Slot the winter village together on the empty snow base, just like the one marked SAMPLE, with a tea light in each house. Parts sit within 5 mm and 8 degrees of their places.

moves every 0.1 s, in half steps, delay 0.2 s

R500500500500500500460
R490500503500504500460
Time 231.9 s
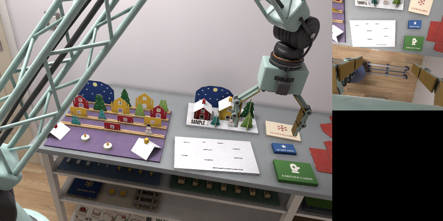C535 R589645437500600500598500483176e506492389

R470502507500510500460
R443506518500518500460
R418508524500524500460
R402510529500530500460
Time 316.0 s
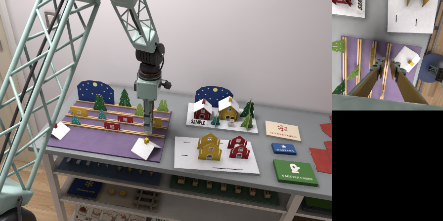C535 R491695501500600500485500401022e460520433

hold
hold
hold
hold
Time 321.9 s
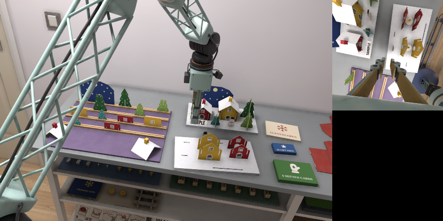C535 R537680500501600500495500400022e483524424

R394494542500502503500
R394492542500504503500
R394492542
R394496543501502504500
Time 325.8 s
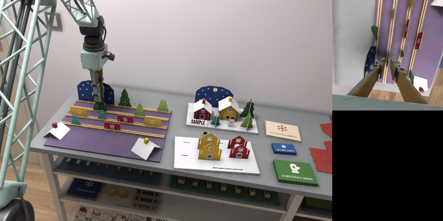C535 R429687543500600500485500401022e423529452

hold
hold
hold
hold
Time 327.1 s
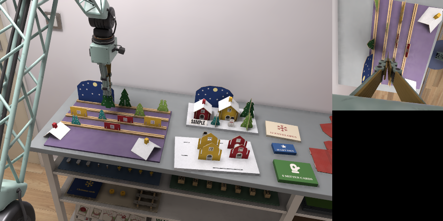C535 R444675533499600501487501401001e431518440

R592490436
R593488434
R592488436496498498500
R590490434496496498500
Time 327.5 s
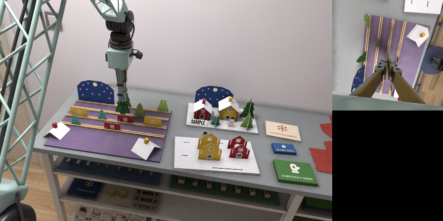C535 R463673519499600501489501401001e440513430

R592490436
R592490436498498497500
R592488436498496497500
R592490436
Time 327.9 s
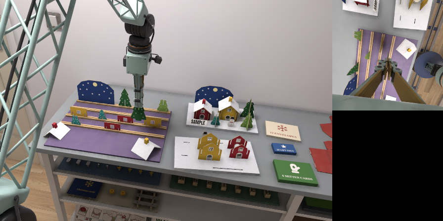C535 R482670505499600501491501400001e450509422

R592492436498498497500
R592490436498498497500
R592490436498498497500
R592494436498498497500
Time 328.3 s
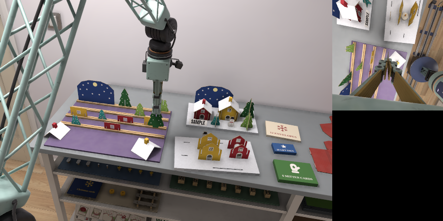C535 R502668492499600501493501400001e459506413

R590502437498496497500
R579526445
R565550456
R541568471
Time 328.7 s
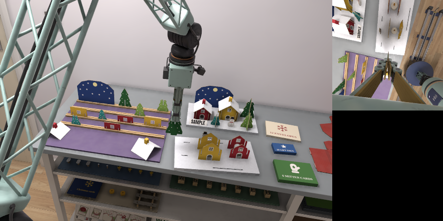C535 R521667478499600501495501400001e468505405

R521570484
R506558495
R501538502498498497500
R498516501
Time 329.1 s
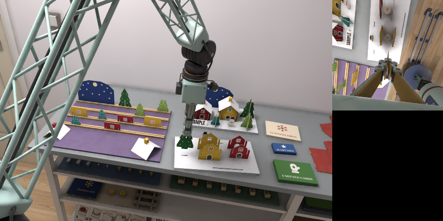C535 R531679471499600501495501400001e477511408

hold
hold
hold
hold
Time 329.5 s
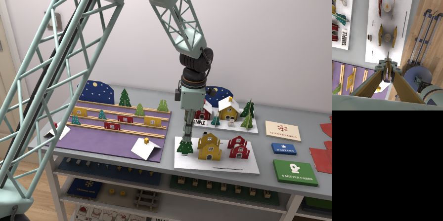C535 R531684471500600499496499400001e479513410

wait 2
R500504500
R503508500
R503512500
R500512500
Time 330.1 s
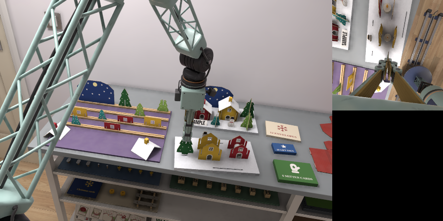C535 R531684471500600500496500400001e479513410

R500514500
R500514500
R500512500
R500508500
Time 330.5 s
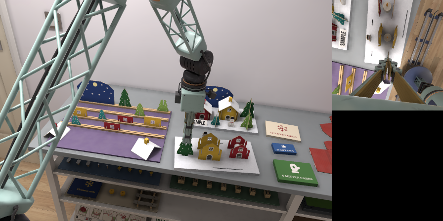C535 R531687471500600499496499400001e480514412

R500506500
hold
hold
R500504500501500502510
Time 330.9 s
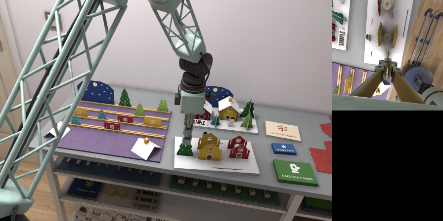C535 R531688471501600500496500400001e480515412

hold
R500504500500500500505
hold
hold
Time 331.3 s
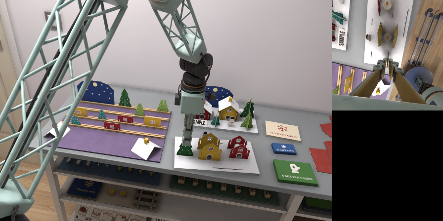C535 R531689471500600500496500400016e481515412

hold
hold
hold
hold
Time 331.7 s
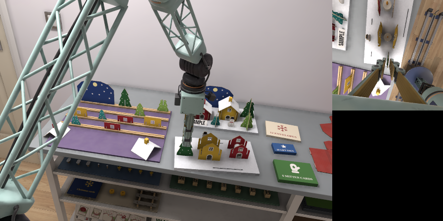C535 R531689471500600500496500400016e481515413

hold
hold
R500480500500500500510
R500456500
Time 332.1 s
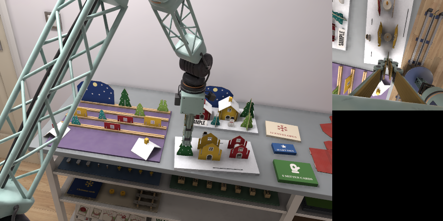C535 R531689471500600500496500400007e481515413

R498426504
R495416516500502500505
R485432549
R474464582498502501500
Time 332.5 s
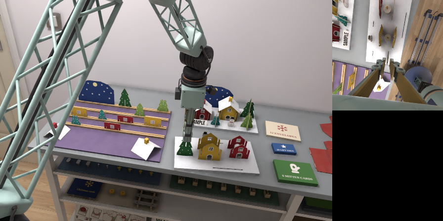C535 R531680471500600500496500400017e477511409

R470498606498504501500
R467510608500506500500
R466518611
R465518612501504502500
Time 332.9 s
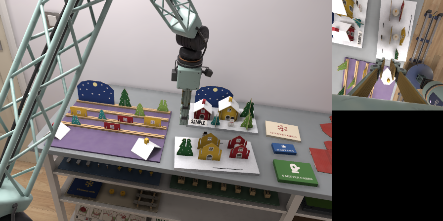C535 R526671486501600500494500400022e472511413

R466516611503504500500
R466518611503504500500
R466518611506504501500
R466520611506504501500
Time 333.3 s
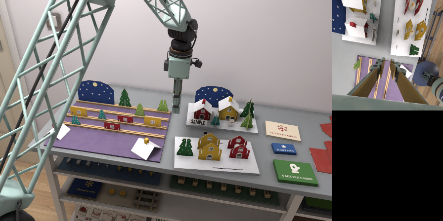C535 R519674509500600498490498400022e470520428

R467518608504504499500
R467518608504504499500
R470522593
R477526575506502501500
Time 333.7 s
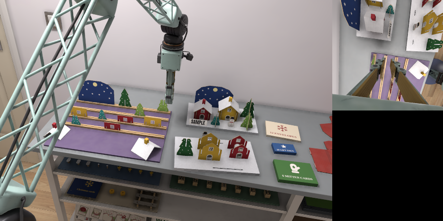C535 R512677532500600498487498401022e467531443

R487530545
R494528519
R500518503
R500508500
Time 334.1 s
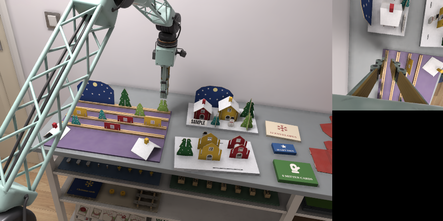C535 R507682548500600498485498401022e466542453

hold
hold
hold
hold
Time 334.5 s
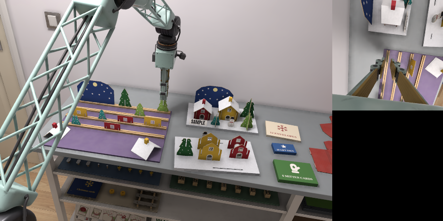C535 R507684548500600500486500401022e466542453

hold
R498512501
R497524500499502498500
R497536500
R498536501500500500500
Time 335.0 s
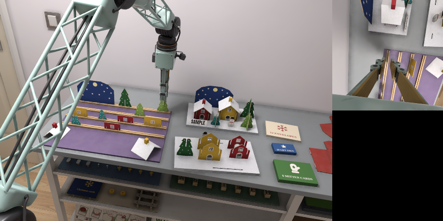C535 R507685548500600500485500401022e466542453

R500530500
R500522500
R500510500
hold
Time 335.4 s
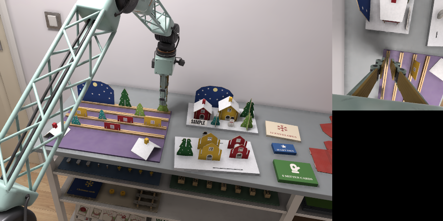C535 R507692548500600500485500401022e467545456

hold
R500500500500500500478
hold
hold
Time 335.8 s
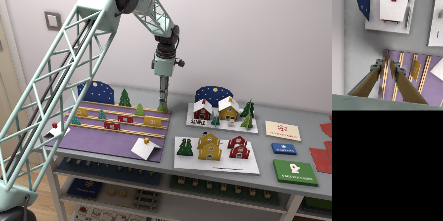C535 R507693548500600500485500401022e467546456

hold
hold
hold
hold
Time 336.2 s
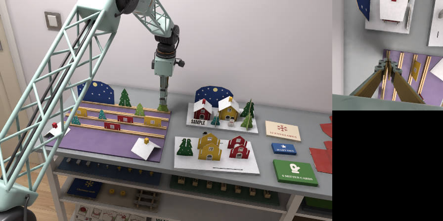C535 R507693548500600500485500401002e467546456

hold
R500482497
R504462492
R516448468500498500500
R528454444500496500500
R540472417498496501500
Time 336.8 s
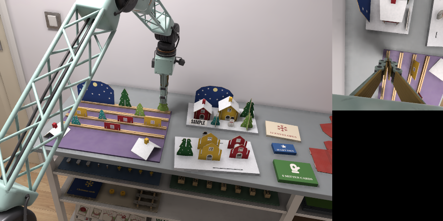C535 R507689547500600500485500401002e467544455

R546492408498496501500
R549506403498496501500
R547504399496494501500
R548504401496494501500
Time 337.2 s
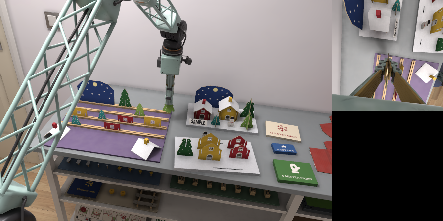C535 R515684532501600501488501401001e470533443

R548506401497494500500
R548504401497494500500
R546504405
R541510419494496499500
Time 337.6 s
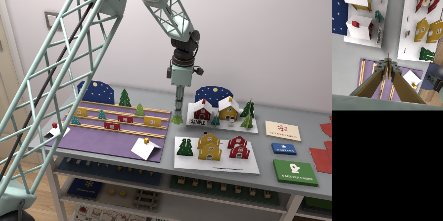C535 R525685511500600501492501400001e476526432

R533518435
R518522464496498498500
R506522485
R500516497
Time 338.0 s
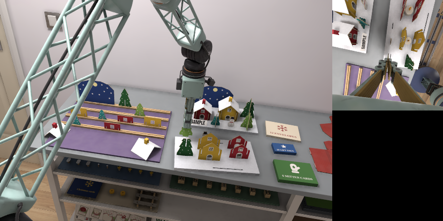C535 R533687494499600501495501400001e481522423

hold
hold
hold
hold
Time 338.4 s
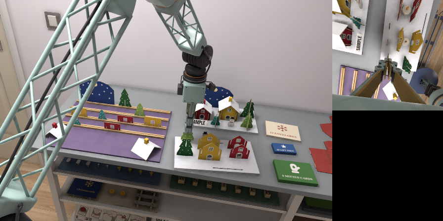C535 R534690492500600500496500400001e482524424

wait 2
R500504503
R500508503500498500500
R498510501
R500510500
R500512500
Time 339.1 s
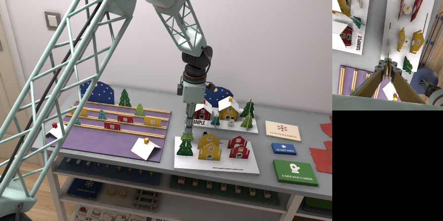C535 R534691492500600500496500400001e483524425

R500512500
R500512500
R500508500
R500506500
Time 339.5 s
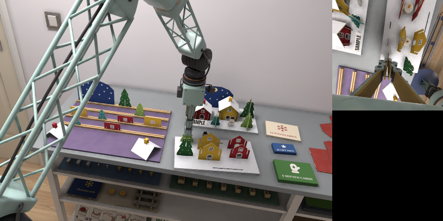C535 R534694492500600500496500400001e483525426

hold
hold
R500504500500500500510
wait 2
R500504500500500500503
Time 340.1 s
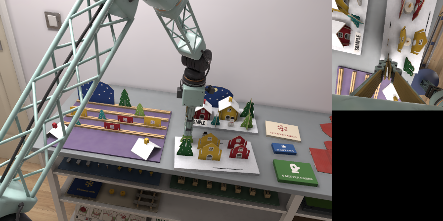C535 R534694492500600500496500400001e484526426

hold
hold
hold
hold
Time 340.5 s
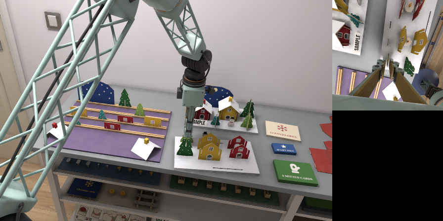C535 R534695492500600500496500400007e484526426

hold
R500480500500500500512
R497458500
R482434503
R463430508500502500507
